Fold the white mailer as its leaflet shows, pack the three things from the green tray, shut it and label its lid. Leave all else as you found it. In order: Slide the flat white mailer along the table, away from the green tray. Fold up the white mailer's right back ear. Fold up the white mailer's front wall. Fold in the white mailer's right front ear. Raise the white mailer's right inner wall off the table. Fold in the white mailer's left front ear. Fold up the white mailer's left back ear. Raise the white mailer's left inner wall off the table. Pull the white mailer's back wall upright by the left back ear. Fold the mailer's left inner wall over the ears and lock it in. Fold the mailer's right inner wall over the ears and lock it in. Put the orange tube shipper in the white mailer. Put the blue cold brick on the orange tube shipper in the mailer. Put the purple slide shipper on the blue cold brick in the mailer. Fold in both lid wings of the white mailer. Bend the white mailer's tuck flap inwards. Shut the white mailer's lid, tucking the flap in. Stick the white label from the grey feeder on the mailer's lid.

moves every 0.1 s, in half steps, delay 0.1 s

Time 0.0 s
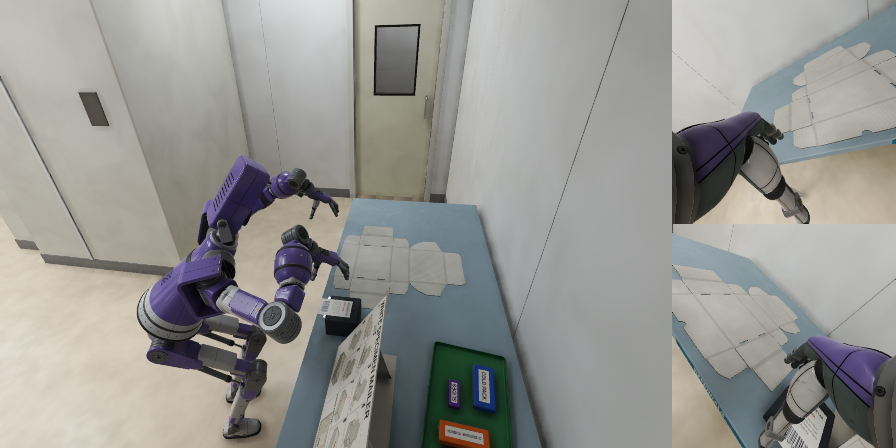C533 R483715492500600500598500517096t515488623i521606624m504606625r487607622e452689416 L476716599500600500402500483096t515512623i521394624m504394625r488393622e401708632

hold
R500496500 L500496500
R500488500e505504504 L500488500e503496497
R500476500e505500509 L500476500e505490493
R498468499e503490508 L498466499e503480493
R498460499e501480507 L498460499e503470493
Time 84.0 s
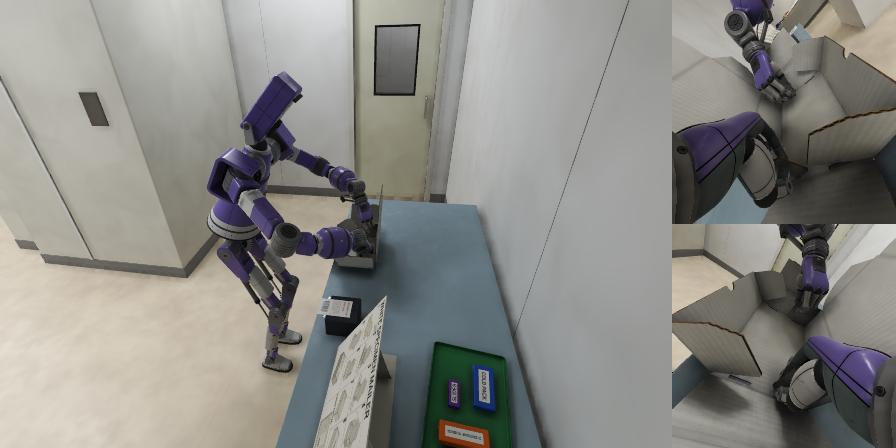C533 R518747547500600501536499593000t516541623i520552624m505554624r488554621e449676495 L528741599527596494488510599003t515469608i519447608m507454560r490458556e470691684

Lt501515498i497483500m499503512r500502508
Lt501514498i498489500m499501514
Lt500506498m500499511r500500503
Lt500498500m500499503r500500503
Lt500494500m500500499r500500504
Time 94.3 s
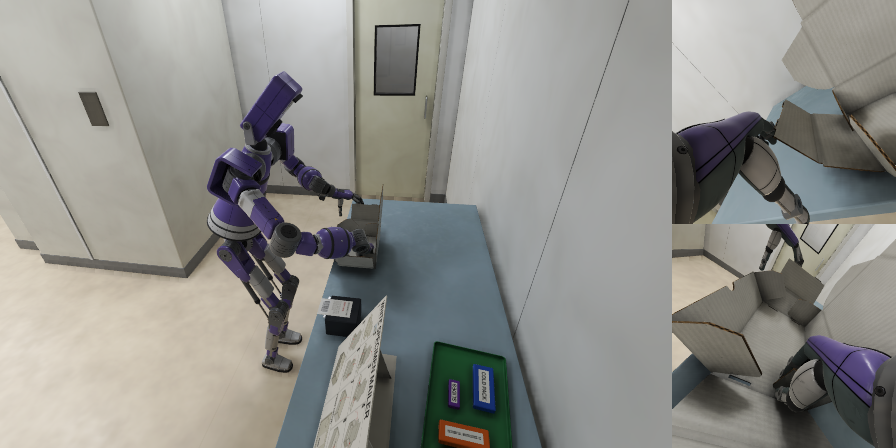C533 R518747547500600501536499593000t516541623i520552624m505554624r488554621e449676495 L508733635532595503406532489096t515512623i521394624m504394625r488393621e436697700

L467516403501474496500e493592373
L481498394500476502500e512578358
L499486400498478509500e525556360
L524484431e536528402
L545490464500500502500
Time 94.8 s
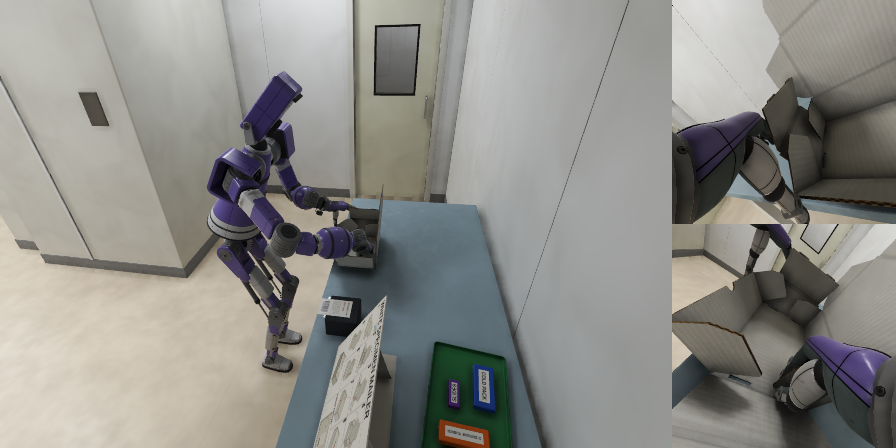C533 R518747547500600501536499593000t516541623i520552624m505554624r488554621e449676495 L504734611530595510411532468096t514512623i521394624m504394625r488393621e437718664

L551494483500510500500t501500500
L548496485500514500500
L538494488500516500500
L530494487500518500500
L524494487501520496500t502499500
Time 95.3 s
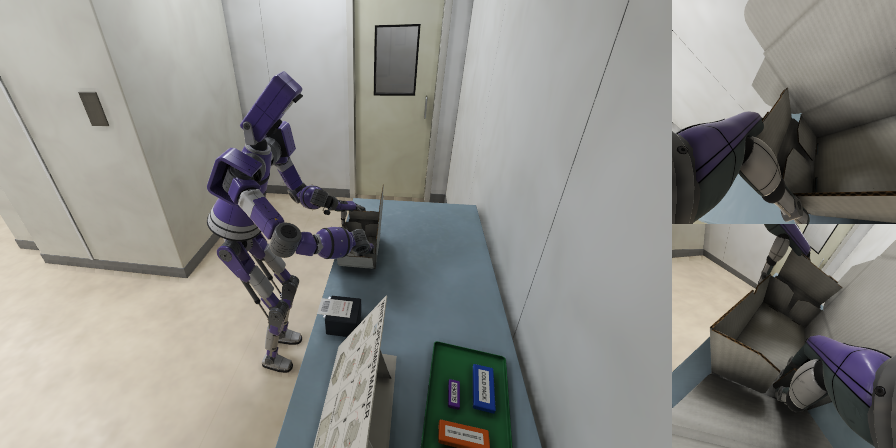C533 R518747547500600501536499593000t516541623i520552624m505554624r488554621e449676495 L513732608531595507408532477096t514513623i521394624m504394625r488393621e443718663

L519494484502524491500t502498501
L511496483501530487500
L505496485500534490500i501502500e505480552
L501500484499536494500i501503501e508476554
L502500483499536496500t502497501i501505502e511474549
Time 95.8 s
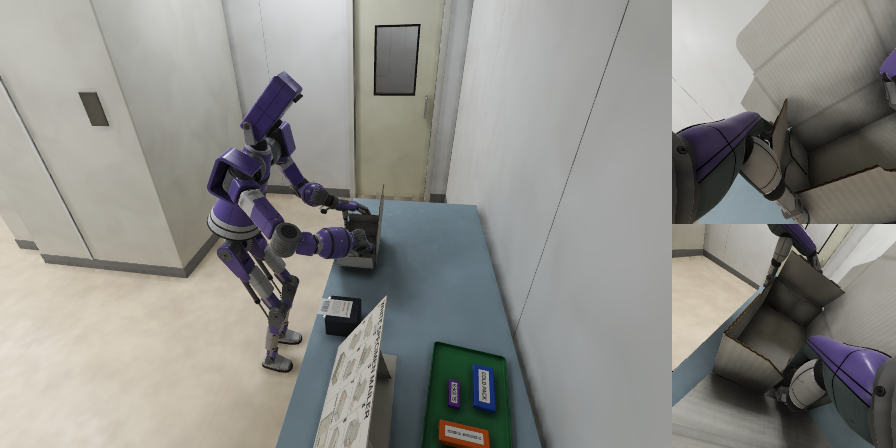C533 R518747547500600501536499593000t516541623i520552624m505554624r488554621e449676495 L516730604540592500408540501096t515513623i521395624m504394625r488393621e445714671

L504502483500538500500i501506502
L504504483501538506500i502507502
L504508483503534512500i502507502
L504510483505530515500t502496501i503507502
L504514481518526515500t502495501
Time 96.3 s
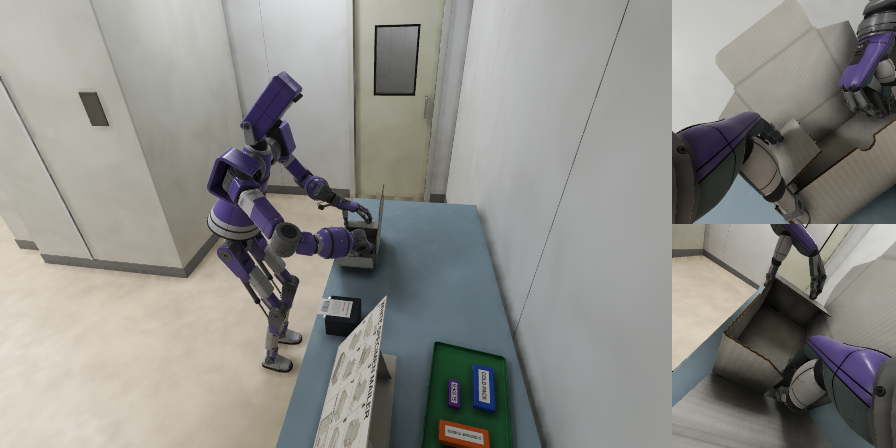C533 R518747547500600501536499593000t516541623i520552624m505554624r488554621e449676495 L516730599533594489412535532096t515514622i520400626m504394625r488393621e451706683

L502516481527522512500i502506501
L502518481532520514500t501495501i501505501
L500516482532518514500t501495501
L499518484530518516500t500495501i500504501
L497520486531518518500
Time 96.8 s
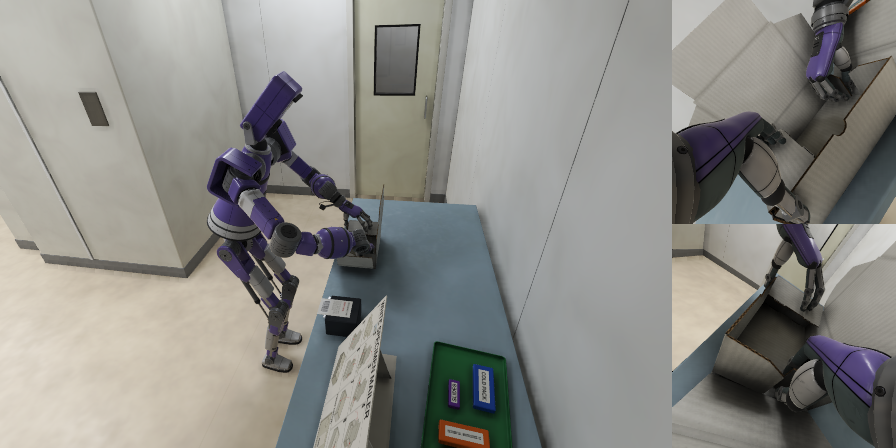C533 R518747547500600501536499593000t516541623i520552624m505554624r488554621e449676495 L514734596522597508417515554095t516510623i522405627m504393625r488393621e462703677

L497522488529512522500t500498500i500502500
L498522492528506525500i499500500
L502522498524500527500i499493499e536492457
L504520501522492526500i500489498m501501501e532492458
L506516507517480521500i500490497m500501500
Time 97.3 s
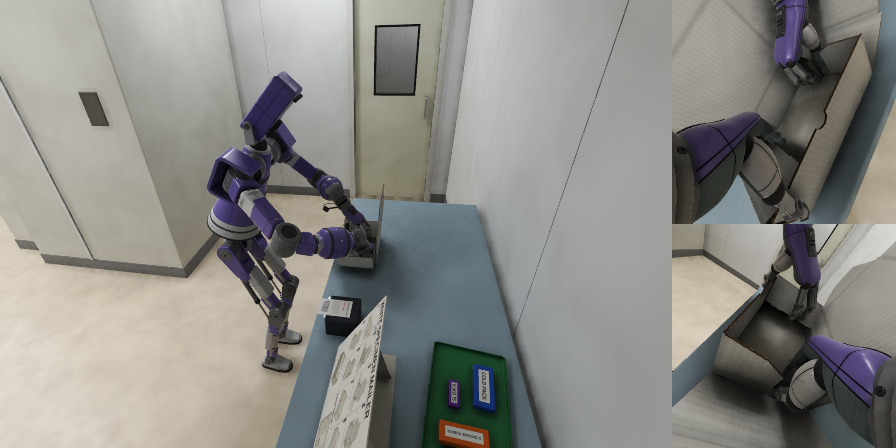C533 R518747547500600501536499593000t516541623i520552624m505554624r488554621e449676495 L513738595503596529420485557096t516508623i521400626m504393625r488391621e471702666

L509512512510470516500t499499500i500494498r500502501
L512510516505464511500
L514506517504464507500t500499501r498505502
L513506520503472503500r497506502
L513506522500480502500r496508503
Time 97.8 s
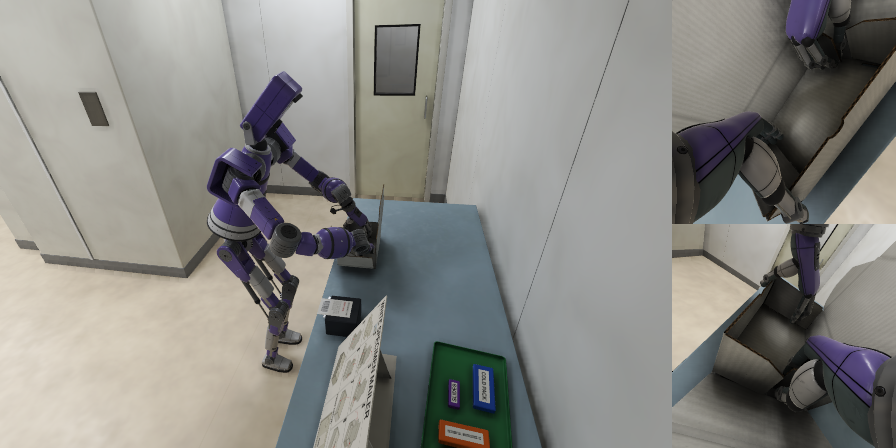C533 R518747547500600501536499593000t516541623i520552624m505554624r488554621e449676495 L513739598486594532410474535096t515511623i521394624m505394625r493388620e472703660

L511506524500484502500r495509503
L511506524500486502500t500496500r493510503
Lr492512504
Lt498496500r491513504
R496532493 Lt497497501r490514504
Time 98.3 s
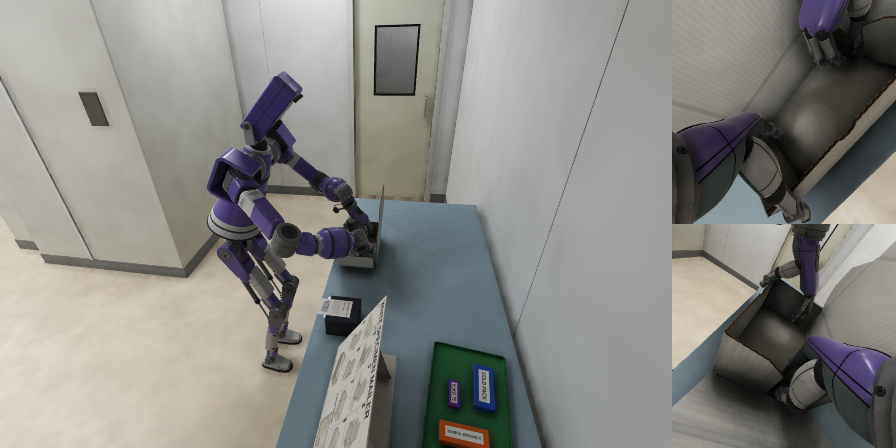C533 R518747548500600502536498593000t516541623i520553624m505554624r488554621e449677495 L514740599483594530409474532096t518509622i521394624m506393625r494388619e471703661

Lr490515504
Lt497497501r490516505
Lt497496501r489517505
Lr489518505
Lt497496501
Lt497496501r489519504
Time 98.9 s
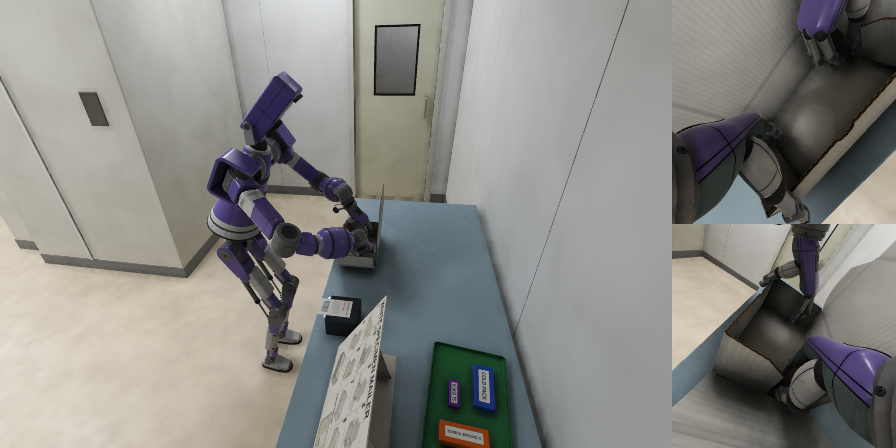C533 R518747548501600502536498593000t516541623i520553624m505554624r488554621e449677495 L513740599483594529409474532096t516511622i521394624m505394625r492389620e471703661

Lr489520504
Lr489521504
Lt497496500r489521504
Lr489521504
Lt498496501r488521504
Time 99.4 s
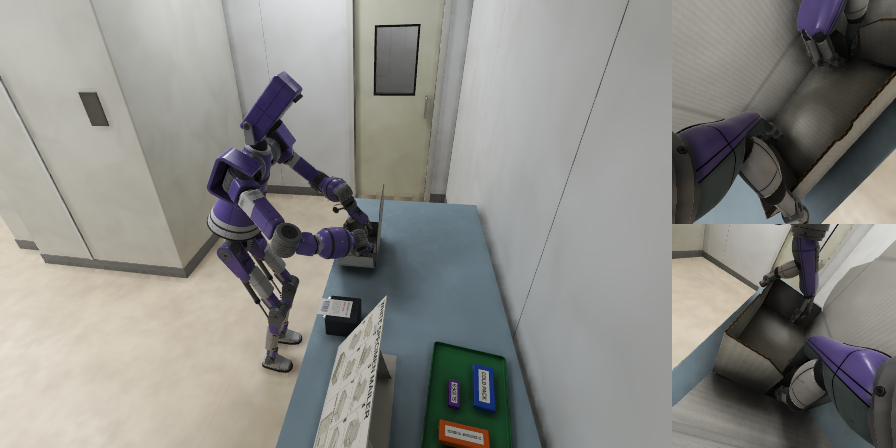C533 R518747548501600502536498593000t516541622i520553624m505554624r488554621e449677495 L513740599483594529409474533096t515510622i521394624m504394625r490391621e471703661

Lr488522504
Lt498497501
hold
Lr490521503
Lr490522503
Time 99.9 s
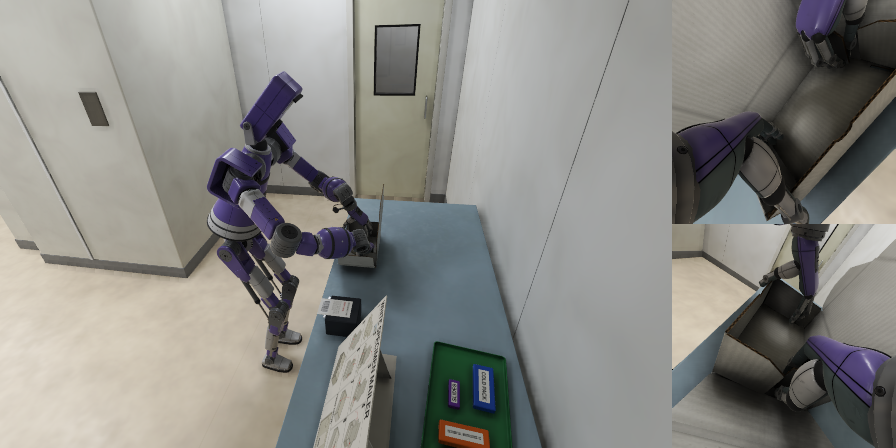C533 R518747549501600502536498593000t516541622i520553624m505554624r488555621e449677495 L513740599483594529409474533096t515512622i521394624m504394625r488392621e471703661

Lt499495501
R493534487
Lt499496501
hold
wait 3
Lt499496501
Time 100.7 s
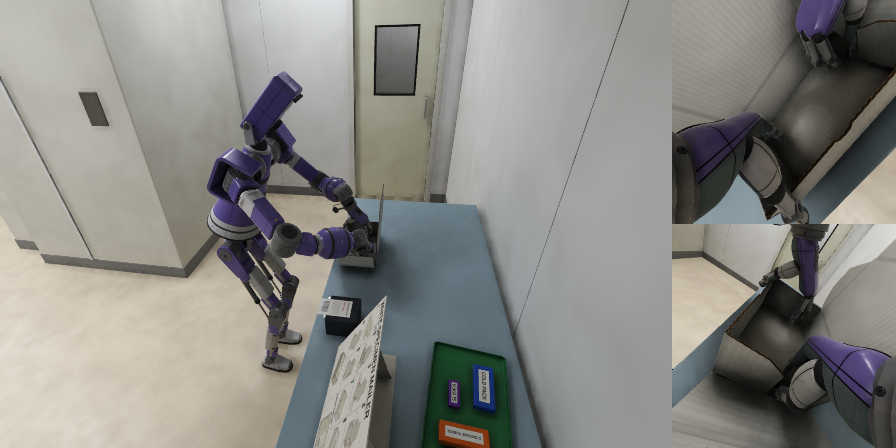C533 R518747549501600502536498593000t516541622i520553624m505554624r488555621e449677495 L513740599483594529409474533096t515512622i521394624m504394625r487393621e471703661

Lr491521504
hold
hold
L512492516508496510500t499496501
L516480515512502520500
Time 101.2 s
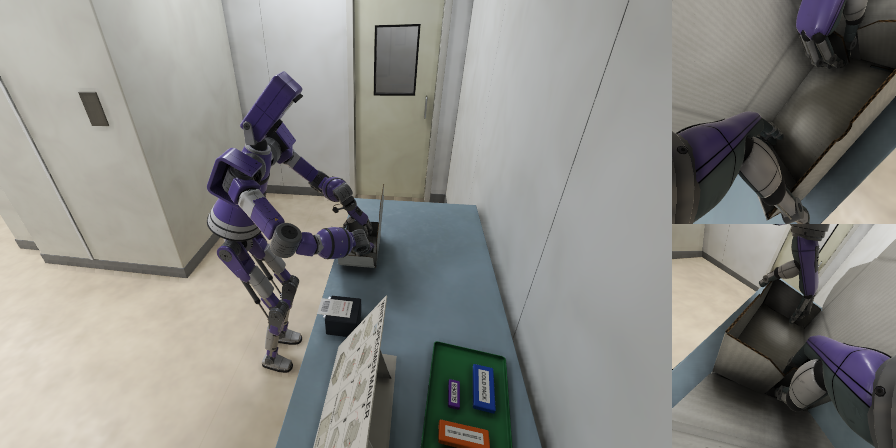C533 R518747549501600502536498593000t516541622i520553624m505554624r488555621e449677495 L513739599482593530410471534096t516511622i521394624m504394625r487394622e472702661

L519472514513506524500
L518474515513506524500r491515501
L518476515513506524500r491511500
L518478515513506524500t500493502i500507501m500504500r495503499e537464484
L518486515512504518500t501495501i500509501m500509500r499500498e533464493
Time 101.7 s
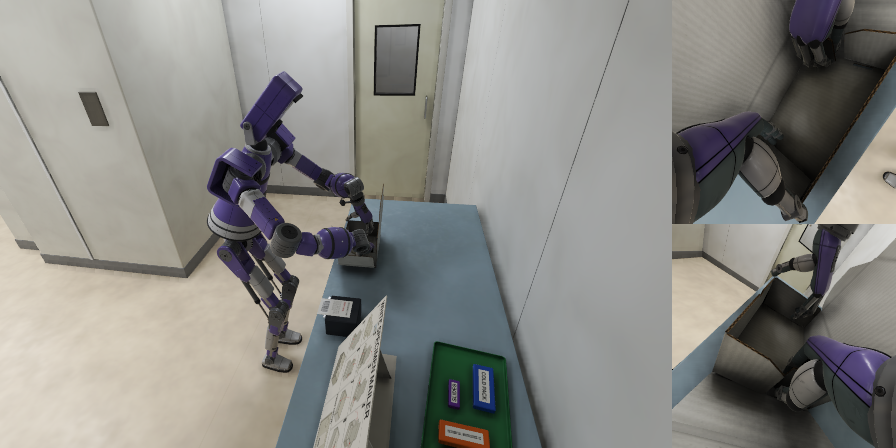C533 R518747549501600502536498593000t516542622i520553624m505554624r488555621e449677495 L515733600467586540423451541096t514508623i521395624m504394625r487403624e478698656

L517494513510502510500i500508501m500506500r500500498e524472497
L514500509510500506500i500505500m500506500r499503499e518480496
L513502505507500505500t500492501i500505501m500503500r497504500e516482497
L513502503507500503500t500475501i500513501m500508500e514484497
L513502503504500501500t501463497i500520500m500511500e512484499
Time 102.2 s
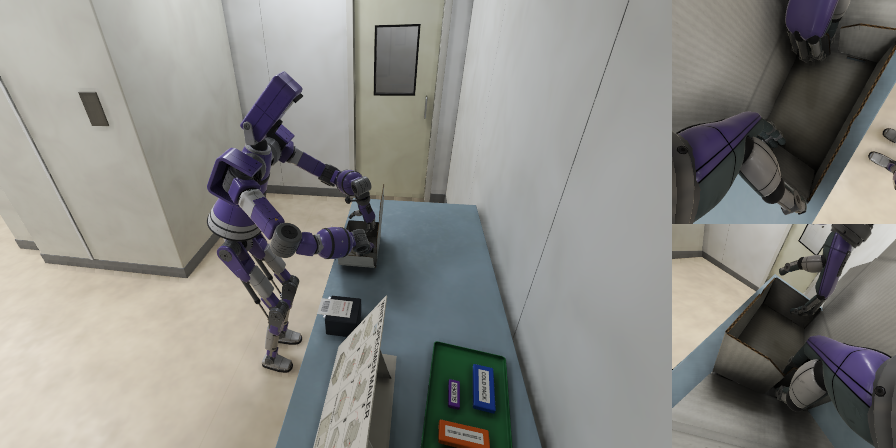C533 R518747549501600502536498593000t516542622i520553624m505554624r488555621e449677495 L517731601461579547430442542079t515499625i521407626m504403625r491402621e484691654

L513502503504500501500t500507499i500496499m500501500r498503501e511486502
L511502506502498498500r497503501e508488507
L509508504498496490500t499524499e498498517
L507510505495496485500t500509499r496502500
L508510507495496487500t500502500r495502500
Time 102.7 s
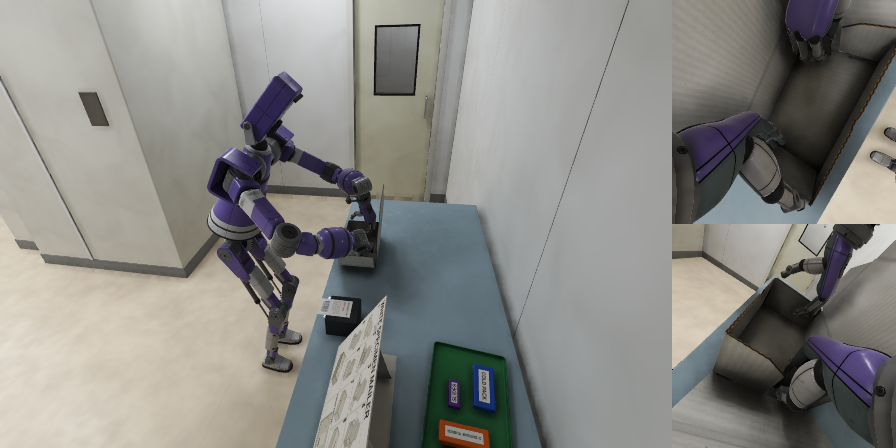C533 R518747549501600502536498593000t516542622i520553624m505554624r488555621e449677495 L518732601465581546429445543080t515501624i521406625m505406625r492406622e486689656

Lr494500500
hold
Lr494499500
Lr493499500
L509512504502492498500r493498501
R493534487 L509524502502486498500r492499501
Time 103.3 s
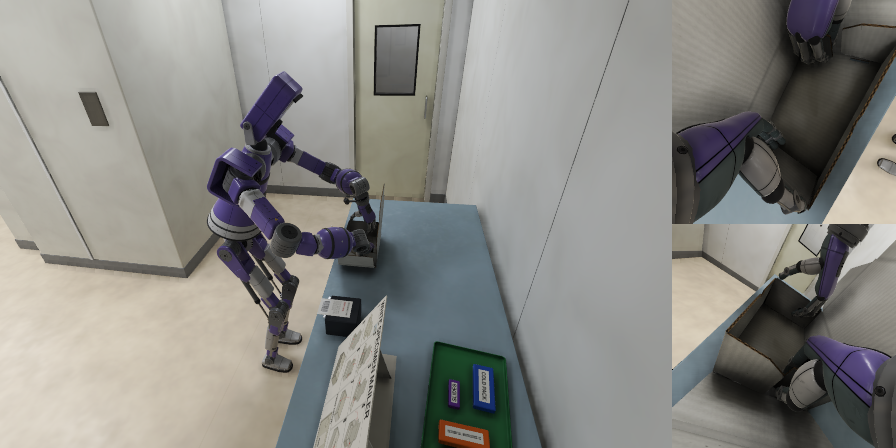C533 R518747549501600502536498593000t516542622i520553624m505554624r488555621e449677495 L518733601466583545428447544080t515501625i521406625m504406625r490407621e485690657

L507532505r492498501
L506534507r492499500
L504530509
L503528512t502493501r495498500
L503526514t502489501
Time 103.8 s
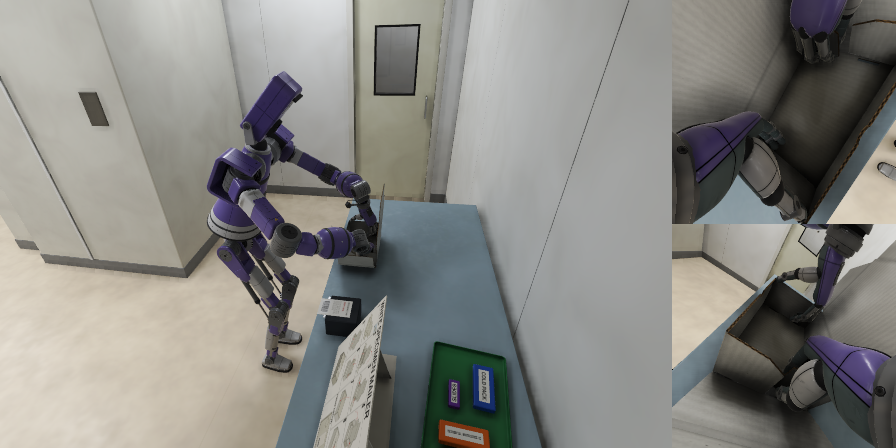C533 R518747549501600502536497593000t516542622i520553624m505554624r488555621e449677495 L519736600464583543426447540088t513509623i521406625m504406625r485406621e484691655

L501528514t503487502
L501530514t503484502
L501530514t503483502r497500500
L501530514499498496500t504480502
L501530514t504479502r498500501
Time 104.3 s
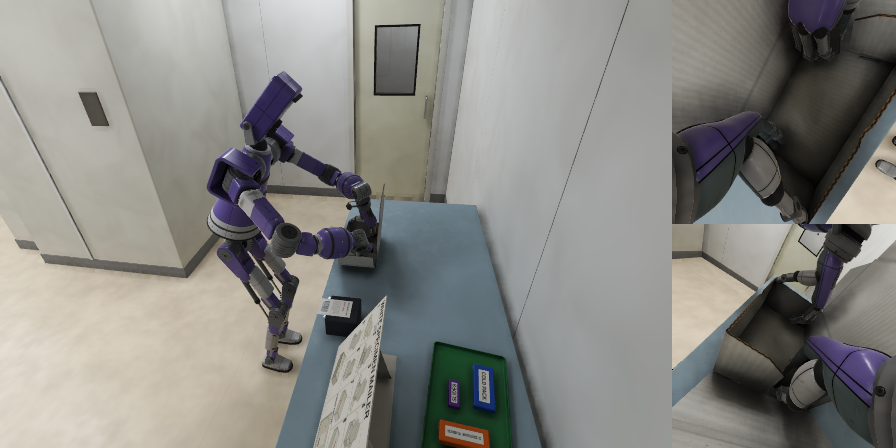C533 R518747549501600502536497593000t516542622i520553624m505554624r488555621e449677495 L519737599463582544426445539089t513510623i521406625m504406625r485404621e485691654

Lt505477501r499501501
Lt505475501
Lt505473501r500502500
Lt506471500
Lt506470500r500504500
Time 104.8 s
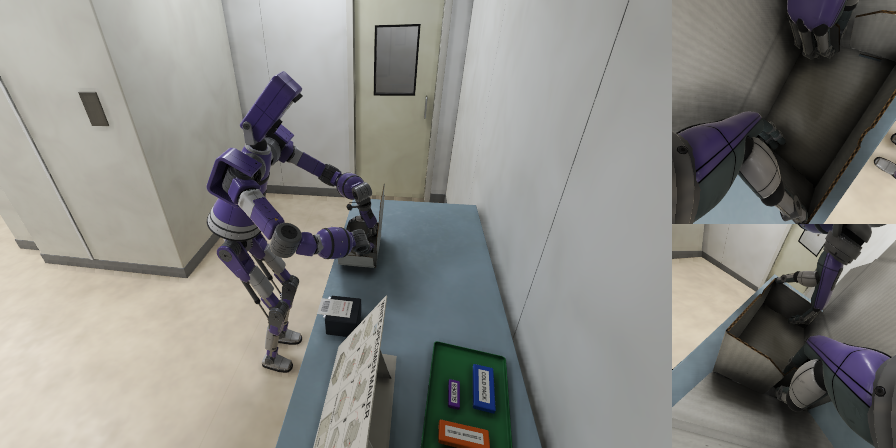C533 R518747549501600502536497593000t516542622i520553624m505554624r488555621e449677496 L518738600462580546427444538088t514509623i521406625m504406625r486402621e485691653

Lt505470500
Rt504530483i499482491m500491495 L502524510t505469499r500506501
R495532489t505533481i499480490r501495498 L500506500
R494532491t504533480m500490495 L496488491t505469499r499506501
R494530493 L498484482r499505501
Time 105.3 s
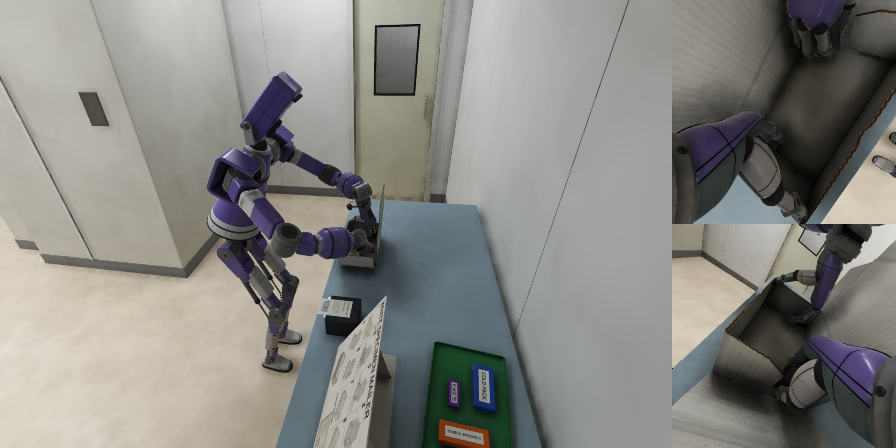C533 R519747549501600502536498593000t516542622i522553624m505554624r488555621e449677495 L518737600461580545427443538072t516493625i521406625m504406625r487405622e485691653

R495530495 L500480480494500491500t499507501r500502500
R497528497 L502488479490502490500t497520501r501498499
L507496484485502487500t496520501r501497499
R497526497 L510502488480502482500
R498524498 L510504490477504478500t499505500
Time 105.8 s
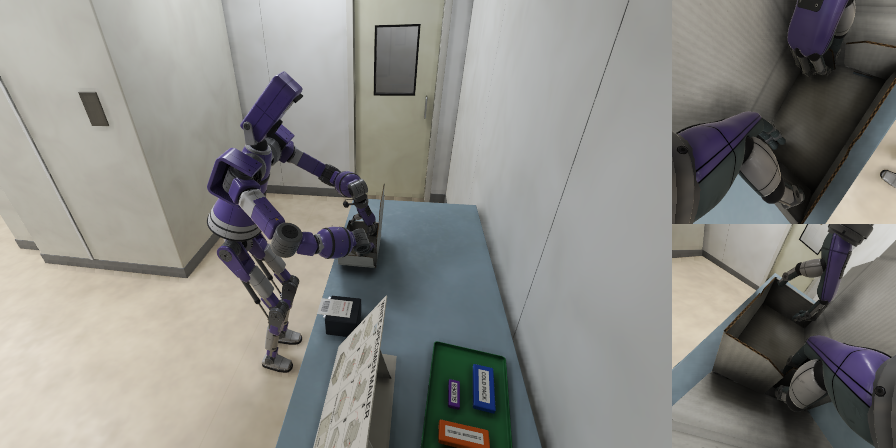C533 R519747549501600501536499593000t516541622i522553624m505554624r488554621e449677496 L518733595470587538422455543077t516498624i521406625m504406625r487406621e483692656

R498522498 L511504494474504477500
L509506496476502475500
R498520498 L509512502480498474500
R498518500t503526487i498486493m500493497r500497499 L506522509481494471500
R498516500t501510496i499495498m500498499r500499500 L506532517486490472500
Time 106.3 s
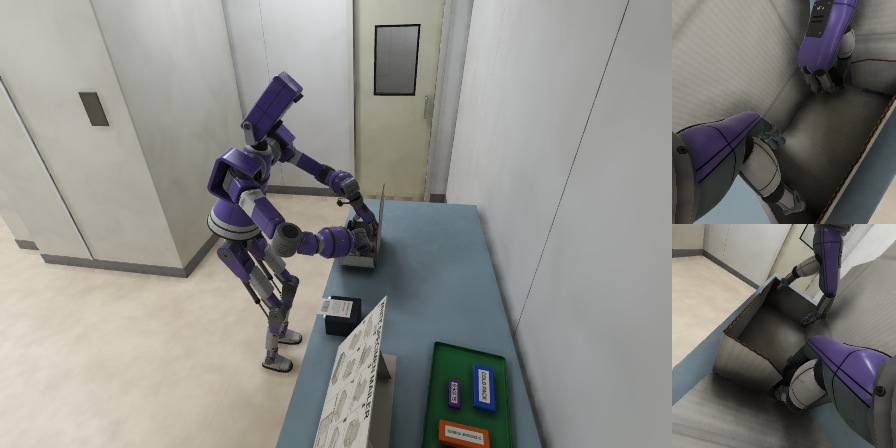C533 R519747549500600501536499593000t516541622i522552624m505554624r488554621e449677496 L521735594492598519415483550080t515501624i521406625m504406625r487406621e476696667

R500514498t500499500i501500500m500501500r500501500 L504540520489488476500
R500514498i501501500r500502500 L504542520492492481500
R498512498t500498500i501502500m500502500r500502500 L503540516496496491500
R498510498t500498500i500503500m500503500r500503500 L505534511
R498506498t500494501i500506501m500506501r500506500 L501532506
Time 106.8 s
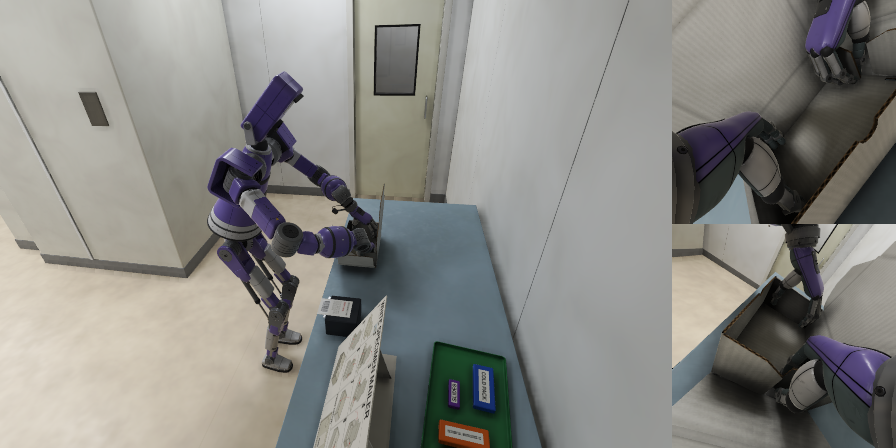C533 R519747549500600500536500593000t516540622i522554624m505555624r488556621e449676496 L523744598507599512411501545080t515501624i521406625m504406625r487406621e468700673

R498498498t499492502i500508502m500507501 L501526504
R498488498t499489502i500510502m499508501r500505500 L500522502
R500476500t499484502i499512501m499510501r500508500 L498524502e498500502
R502462498t499484501i499508500r500508500 L497528505
R501446494t499494500i500504500m500504500 L497530505t501497500
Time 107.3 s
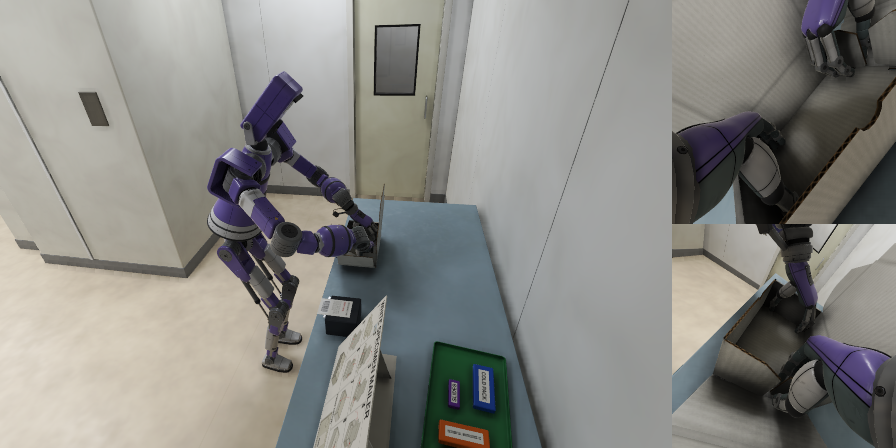C533 R518743549500600500536500593027t515525624i521568625m504567625r488566621e449674494 L523747598507599511411502545082t514503624i520407625m504406625r487406621e468700673

R499430488t500501500m500501500 Lt502496501
R494416481t500498500i500505500m500506500r500506500e487456470 Li502498501
R489410476t500491500i500511500m500511500r500511500e483450467 Lt502495501
R482424475t500485500i500515500m500515500r500515500 Lt503494501i502497500
R479446478500502502500t500483500i500517500m500517500r500517500 L497530507502500502500
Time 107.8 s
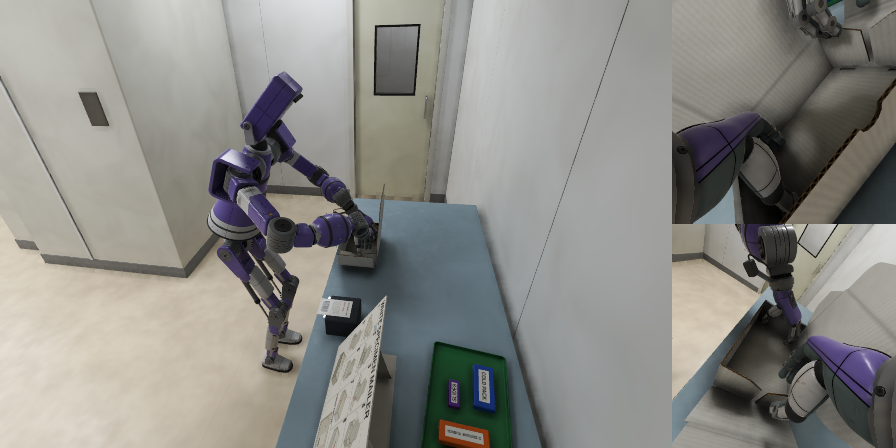C533 R516723544501600500536500593046t515516624i521577625m504578625r488578621e445664487 L523747598508599511411502545081t514503624i520407626m504406625r487406621e468700673

R481464480502506500500t500483500i500517500m500517500r500516500 Lt503494501
R482472481502510500500t500483500i500514501m500517500r500517500 Li502497500
R482480483504516499500t500485499i500514499m500515500r500515500 Lt503493501
R484484483503522497500 Lt504493501i503497500
R484486485505526497500
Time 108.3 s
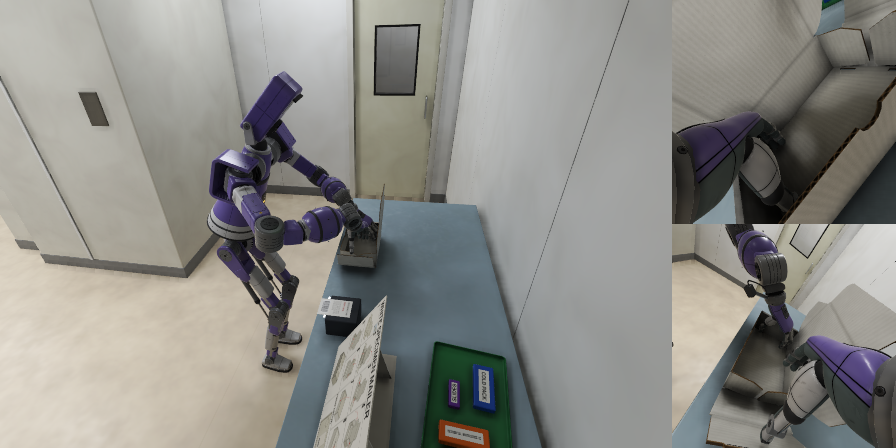C533 R510714540502600502545498589096t515490624i521604625m504604626r488605622e436660480 L523747598507599511411502545081t514503624i521407626m504406625r487406621e468700673

R484486485505528497500 Lt504492501i502496499
R484488485505532497500
R485490487507536494500
R485492489507538494500 Lt504492502
R485492489507538494500 Lt504491501
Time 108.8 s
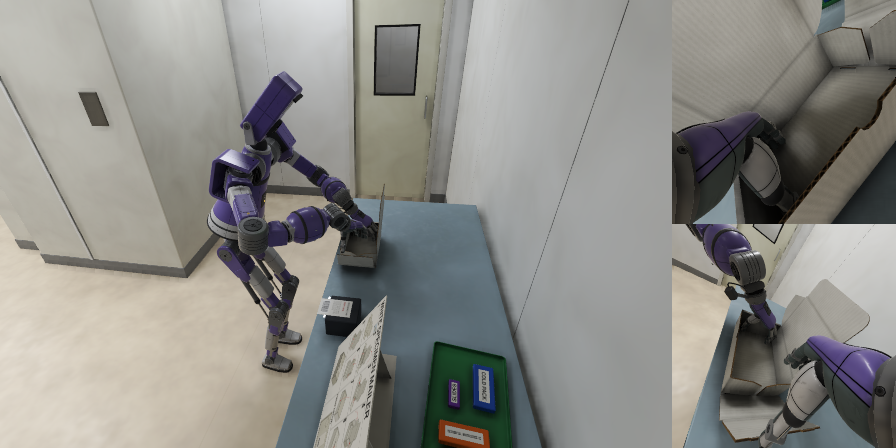C533 R506710536506600505566492575096t515488623i521604625m504606626r488606622e426658476 L523747598507599511411501545081t515502624i521406625m504406625r487406621e468700673

R485494487505538495500 Li502497500
R485496487505538495500 Lt504491501
R487496488505538497500
R489498486505536497500 Lt504490502
R489500486503534497500
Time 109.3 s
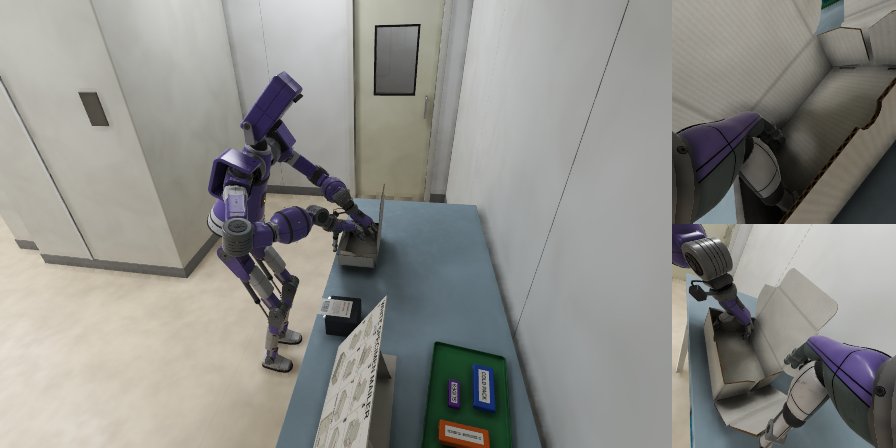C533 R501708533514599507588485545096t515488623i521604625m504606626r488606622e414656473 L523747598507599511411501545082t514502624i522404625m504406625r487406621e468700673

R489502488502530498500 Li500500501
R491504486502530498500 Li500501501
R491506486502528498500 Lt505489501
R491510486501528496500 Li500502500
R491512486499528496500
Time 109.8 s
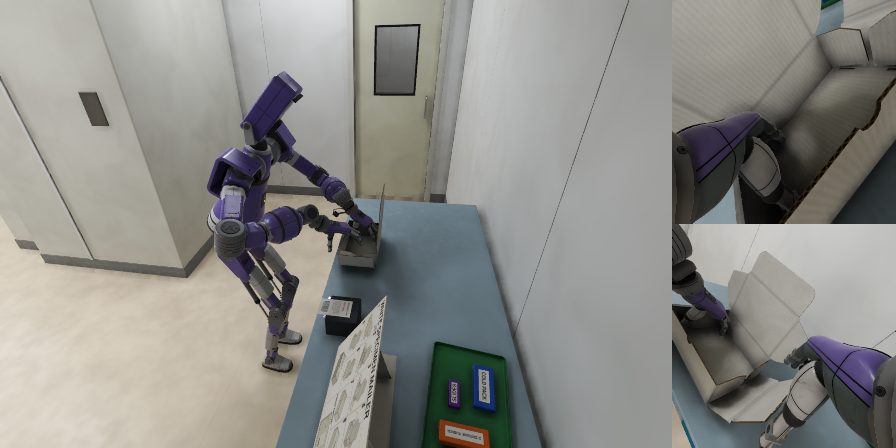C533 R498709530518598504596482522096t515488623i521604625m504606626r488606622e410657472 L523747598507599511411501545082t514502624i522403626m504406625r487406621e468700673

R491514486500528498500e498502500 Li499503500
R493516485500530498500 Lt506488501i499504500
R493520485499530496500
R493524487499530496500
R493524485499530496500 Lt506487501i499505501
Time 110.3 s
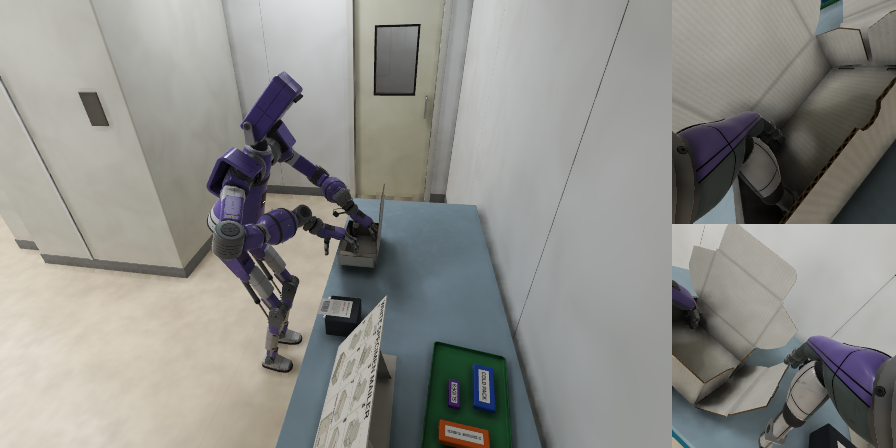C533 R494713525522597498597478494096t515488623i521604625m504606626r488606622e409660473 L523747598507599511411501545083t514502624i522403625m504406625r487406621e468700673

R493524485499530496500 Lt507487501i499506501
R493528487499530496500
R495528489499528496500 Lt507486501i499507501
R498518492500518498500
R501508496 Lt507485502i499508502
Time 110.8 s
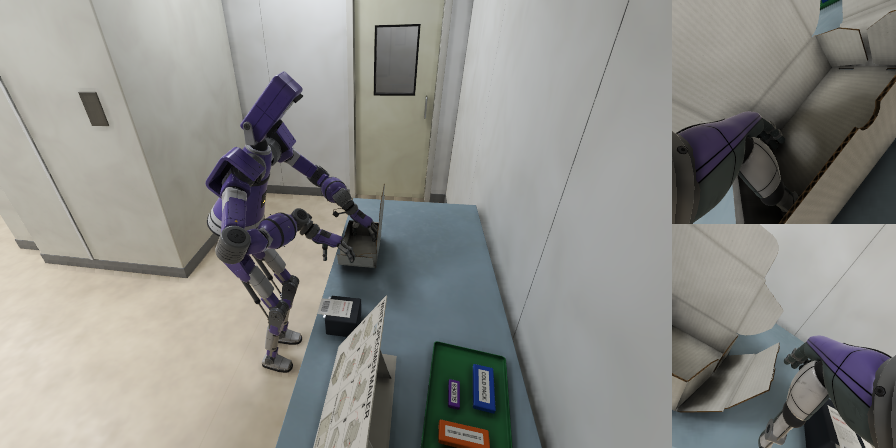C533 R492718522525597492592474470096t515488623i521604625m504606626r488606622e411665474 L523747598507599511411501546083t514502624i521403625m504406625r487406621e468700673

hold
Lt508485502i499509501
Lt508484502i499509501
hold
Li499509501
hold
Lt508484501
hold
Lt508483500i501505500
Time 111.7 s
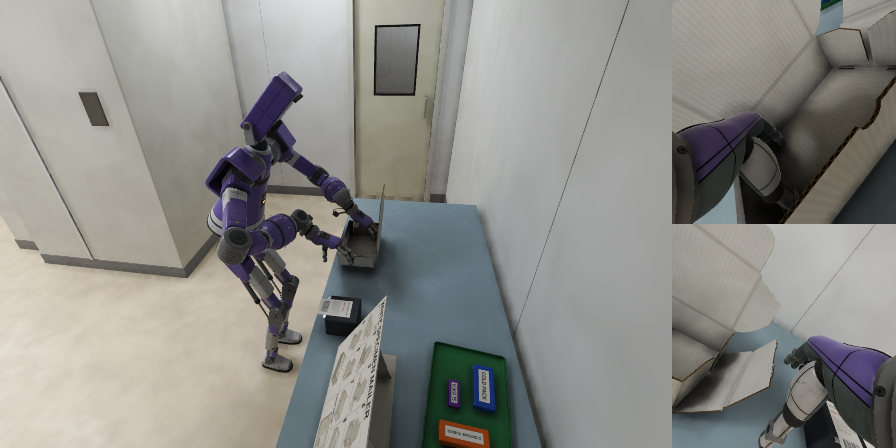C533 R492719521525596491591474468096t515488623i521604625m504606626r488606622e411666474 L523747598507599511411502545079t515502624i520409625m504406625r487406621e468700674

Li501504500
hold
Li502503501
Li502502501
Lt507483501
Lt507483501
Li502501500
hold
Lt507482501i502500500
Li502500501
Lt506482502
Li502500501
Li502499500
hold
